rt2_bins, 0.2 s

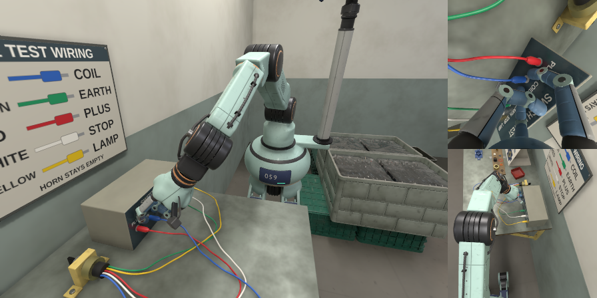R 586 -281 853, 0 -61 -79, -2 -79 61, 31, tips 0 28 100, 20 7 145, -20 7 145. Base. Camera 959 5 1204, -89 -24 -38, -26 97 -2

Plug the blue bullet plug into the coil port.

0 128 128 128 128 128 128 205 128 128 130 126 130 129 130 129 129 128 128 128
